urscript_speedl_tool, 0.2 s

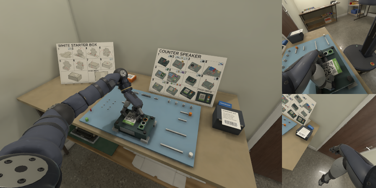R 500 247 125, 0 100 0, 54 0 84, 96, tips 15 -12 123, 21 106 124, 4 106 125, -13 107 122, -28 104 102. L -49 495 453, -19 92 -34, -91 -3 42, 33, tips 16 -14 109, 16 -79 110, 7 -45 62, -10 -43 56, -22 -42 51. Base. Head 33 37. Camera 559, 0 60 80, 100 0 0

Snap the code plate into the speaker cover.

speedl(in_tool([0.000, 0.000, 0.000, 0.00, 0.00, 0.00]), a=5) # right
rq_move(0) # right
set_thumb([0.000, 0.000, 0.000]) # right
set_index([0.000, 0.000, 0.000]) # right
set_middle([0.000, 0.000, 0.000]) # right
set_ring([0.000, 0.000, 0.000]) # right
set_little([0.000, 0.000, 0.000]) # right
speedl(in_tool([-0.002, -0.003, 0.011, 0.11, -0.10, 0.04]), a=5) # left
rq_move(208) # left
set_thumb([0.000, 0.000, 0.000]) # left
set_index([0.000, 0.000, 0.000]) # left
set_middle([0.000, 0.000, 0.000]) # left
set_ring([0.000, 0.000, 0.000]) # left
set_little([0.000, 0.000, 0.000]) # left
set_base([0.000, 0.000, 0.00])
set_head([0.00, 0.00])
